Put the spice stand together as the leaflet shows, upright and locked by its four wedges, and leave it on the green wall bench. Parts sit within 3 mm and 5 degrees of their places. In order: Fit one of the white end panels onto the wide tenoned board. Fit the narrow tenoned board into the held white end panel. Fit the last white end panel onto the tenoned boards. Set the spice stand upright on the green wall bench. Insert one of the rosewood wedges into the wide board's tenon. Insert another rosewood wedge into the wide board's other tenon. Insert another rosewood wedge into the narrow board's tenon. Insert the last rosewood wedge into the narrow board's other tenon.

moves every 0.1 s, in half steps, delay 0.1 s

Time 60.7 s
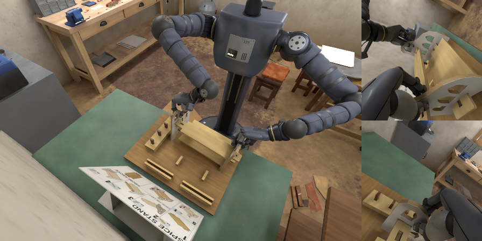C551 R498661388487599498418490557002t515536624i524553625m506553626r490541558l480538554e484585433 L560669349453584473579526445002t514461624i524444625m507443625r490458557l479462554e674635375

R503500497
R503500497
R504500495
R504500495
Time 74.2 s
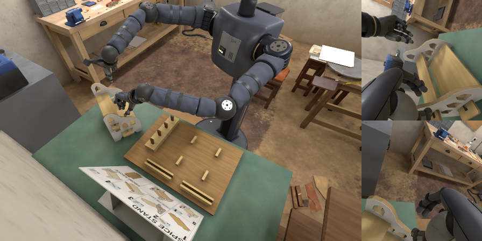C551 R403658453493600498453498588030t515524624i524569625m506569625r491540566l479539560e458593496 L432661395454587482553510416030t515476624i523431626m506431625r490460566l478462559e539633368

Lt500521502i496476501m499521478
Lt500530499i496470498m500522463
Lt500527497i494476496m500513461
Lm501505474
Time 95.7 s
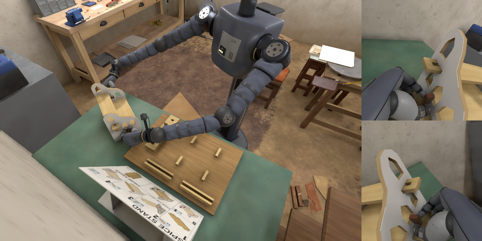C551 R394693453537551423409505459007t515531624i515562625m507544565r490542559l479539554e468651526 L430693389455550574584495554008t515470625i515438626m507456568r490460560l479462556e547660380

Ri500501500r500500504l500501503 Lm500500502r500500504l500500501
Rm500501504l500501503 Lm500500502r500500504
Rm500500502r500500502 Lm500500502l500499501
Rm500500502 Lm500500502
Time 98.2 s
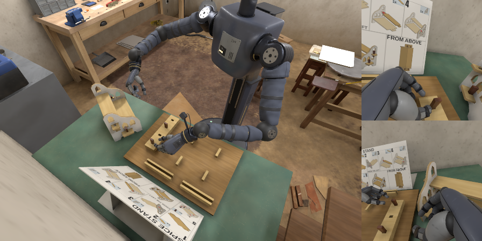C551 R451666426553567449431500427009t515530624i515564625m507544574r490540566l479539559e467642541 L473688368431557544554500584010t515471625i515436626m506456574r490460566l479462559e597675370

R574514421504486506500
R565528432504484506500
R552546448506484507500
R528570468506488507500
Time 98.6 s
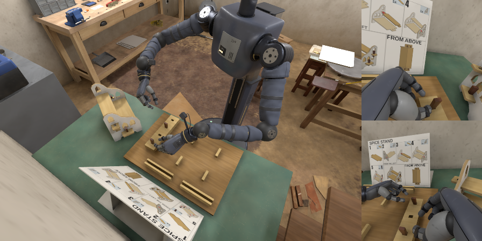C551 R467669410555572458440499420009t515530624i515564625m507544574r490540566l479539559e465646527 L473688368431557544554500584010t515471625i515436626m506456574r490460566l479462559e597675370

R510584482503492503500
R504570484e510518496
R505546483500498500500
R504522486
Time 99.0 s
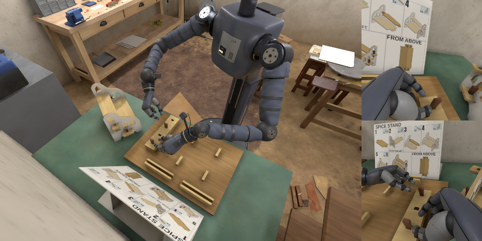C551 R472684405556574464446500416009t515530624i515564625m507544574r490540566l479539559e467652521 L472688368431557544554500584010t515471625i515436626m506456574r490460566l479462559e597675370

hold
hold
hold
hold
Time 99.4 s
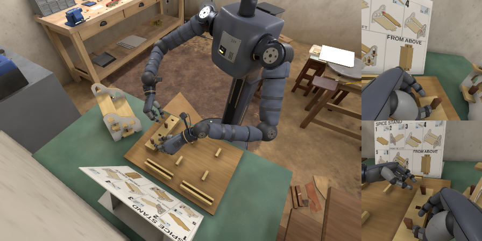C551 R473686403556575464446500416009t515530624i515564625m507544574r490540566l479539559e468653519 L473688368431557544554500584010t515471625i515436626m506456574r490460566l479462559e597675370

hold
R503514493500502500500 L488512504
R512524488 L478520512
R517532485500502500500 L472524516
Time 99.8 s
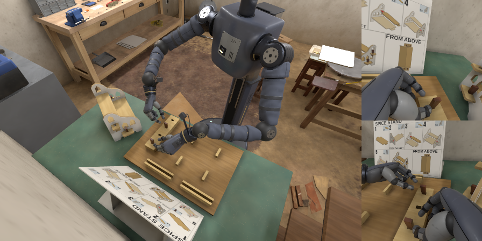C551 R474688402556575463445500416009t515530624i515564625m507544574r490540566l479539559e468653519 L471689369431557544554500584010t515471625i515436626m506456574r490460566l479462559e596675371

R517532485 L470524516500498500500
R514528488500502500500 L476522512
R508520490 L482516508
R502512494 L490510502
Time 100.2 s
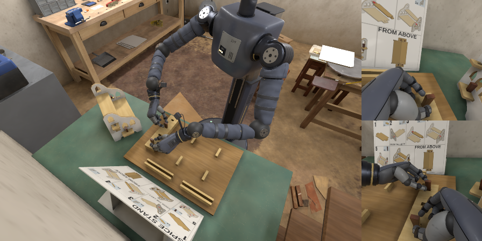C551 R478693400555575463444499417009t515530624i515564625m507544574r490540566l479539559e470656517 L466694372431557544554500584010t515471625i515436626m506456574r490460566l479462559e591678375

L496506500
R496506498
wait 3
Rt500504500i500496500 Lt500493500i501506500
hold
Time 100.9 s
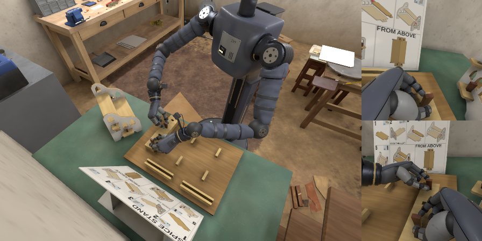C551 R479694400555575463444499417009t515530624i515564625m507544574r490540566l479539559e471657516 L466694372431557544554500584010t515471625i515436626m506456574r490460566l479462559e590678376

Rt500504500i500495500 Lt500493500i501507500
Rt500504500i500495500 Lt500494500i500507500
Ri500495500 Lt500494499i500507499
Rt500503500i500495500 Lt501494498i501506498r500500499l500499500
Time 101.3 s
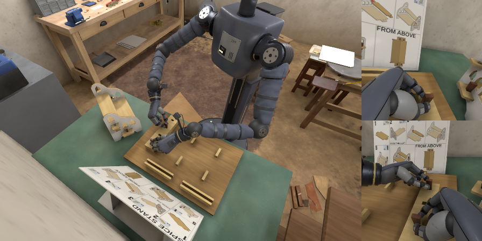C551 R479694400555575463444499417002t515535624i516559626m507544574r490540566l479539559e471657516 L466694372431557544554500584000t515464625i516442627m506456574r490460566l479462559e590678376

Rt500501500i500497499 Lt501489495i502511495m500500497r500500497l500499498
R496504498t501507498i501493497m500500499r500500499l500500499 Lt502484494i503515494l501500497
Rt502512496i502488495m500500497r500500497l500500497 Lt501485494m500500497r500500497l501499497
Rt502514495i502487495l501500497 Li502514494m500500497r500500497l501499498
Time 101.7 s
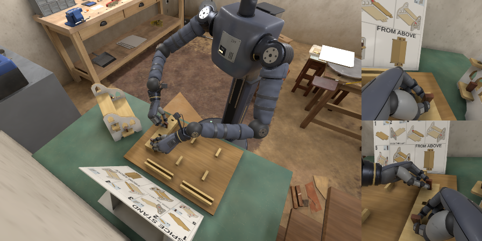C551 R478694400555575463444499417000t515535624i516556625m507544574r490540565l479539559e471657516 L466694372431557544554500584000t515463624i516444626m506456572r490460564l479461557e590678376

Rt501514495i502487495m500500497r500500497 Lt501486495m500500497r500500497l500500498
Rm500500497r500500497l501501498 Lm500500497r500500497l500500498
Rm500500497l501501498
Rm500500497r500500497l500500498 Lm500500497r500500497l500499498
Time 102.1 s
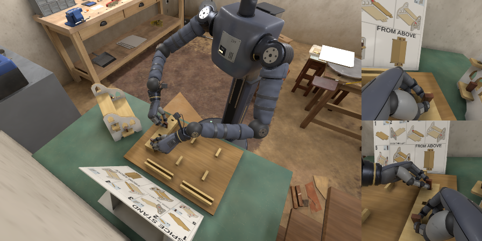C551 R479694400555575463444499417000t515537624i516556625m507544570r490540562l479539556e471657516 L466694372431557544554500584000t515462624i516444625m506456568r491460560l479460554e590678376

Rm500500497l500500498
Rm500500497r500501497l500500498 Lm500500498l501501500
hold
Rt502513495m500500497l500501499
Rm500501498r499501499l500501499 Lr499499499l501501501
hold
Ll501501501
